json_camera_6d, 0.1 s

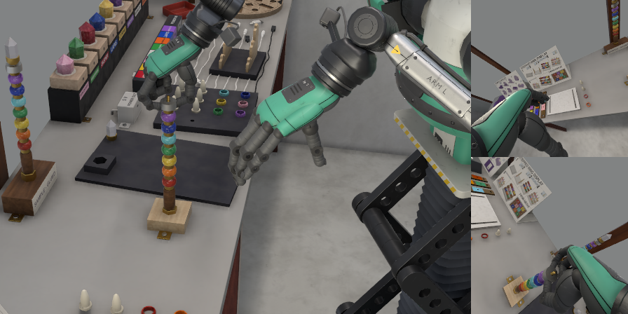R -123 -87 1393, -4 84 54, -94 16 -31, 13, tips 17 28 106, 18 66 107, 7 45 63, -10 43 56, -22 42 51. L 59 8 1043, -3 84 55, 97 -10 21, 96, tips 15 12 123, 21 -106 124, 4 -106 125, -13 -107 122, -28 -104 102. Base. Camera 1751, 4 -84 -55
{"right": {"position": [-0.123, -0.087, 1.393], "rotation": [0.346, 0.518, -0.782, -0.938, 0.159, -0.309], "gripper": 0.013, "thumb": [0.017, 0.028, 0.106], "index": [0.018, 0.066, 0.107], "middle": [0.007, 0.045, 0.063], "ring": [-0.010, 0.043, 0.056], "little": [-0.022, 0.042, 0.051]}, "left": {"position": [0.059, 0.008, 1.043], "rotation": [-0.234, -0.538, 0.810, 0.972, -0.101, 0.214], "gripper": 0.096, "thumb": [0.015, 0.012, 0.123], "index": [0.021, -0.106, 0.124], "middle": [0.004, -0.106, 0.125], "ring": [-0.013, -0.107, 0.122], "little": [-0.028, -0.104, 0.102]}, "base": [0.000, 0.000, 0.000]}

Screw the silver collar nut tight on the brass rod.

{"right": {"position": [-0.124, -0.087, 1.392], "rotation": [-0.126, 0.534, -0.836, -0.991, -0.101, 0.086], "gripper": 0.000, "thumb": [0.019, 0.039, 0.102], "index": [0.020, 0.053, 0.102], "middle": [0.007, 0.045, 0.063], "ring": [-0.010, 0.043, 0.056], "little": [-0.022, 0.042, 0.051]}, "left": {"position": [0.059, 0.009, 1.043], "rotation": [-0.234, -0.539, 0.809, 0.972, -0.101, 0.214], "gripper": 0.096, "thumb": [0.015, 0.012, 0.123], "index": [0.021, -0.106, 0.124], "middle": [0.004, -0.106, 0.125], "ring": [-0.013, -0.107, 0.122], "little": [-0.028, -0.104, 0.102]}, "base": [0.000, 0.000, 0.000]}
